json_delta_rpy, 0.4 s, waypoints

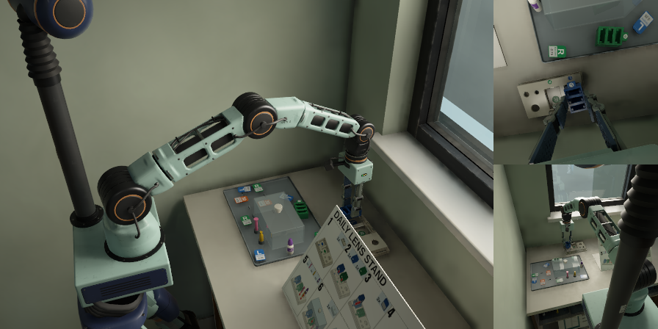R 687 102 82, 0 0 -100, -10 100 0, 37. Base. Camera 63 -978 1110, 22 79 -58, 96 -29 -4

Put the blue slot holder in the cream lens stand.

{"arm": {"position": {"x": 2.7, "y": -4.8, "z": -6.2}, "rotation": {"roll": -0.2, "pitch": -0.2, "yaw": -3.5}, "grip": 0.23}, "base": {"forward": -0.1, "left": 0.0, "turn_left": 0.0}}
